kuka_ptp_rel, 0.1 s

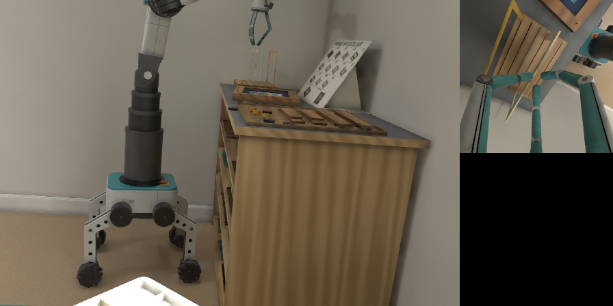R joints 122 -2 -104 68 -59 88 76, 509 179 1024, -4 0 -100, -98 18 4, 17, tips 0 -14 199, 13 8 198, -14 8 198. Torso joints 271. Base. Camera -105 -1951 1016, 24 94 -23, 97 -22 8

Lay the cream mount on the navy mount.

PTP_REL {A1 0.10, A2 -1.04, A3 -0.10, A4 -1.02, A5 -0.16, A6 0.19, A7 -0.08}
GRIP(10.5)
SET_thumb({thumb_x 0.0, thumb_y -9.7, thumb_z 2.8})
SET_index({index_x 9.9, index_y 5.0, index_z 3.8})
SET_middle({middle_x -9.9, middle_y 5.9, middle_z 3.8})
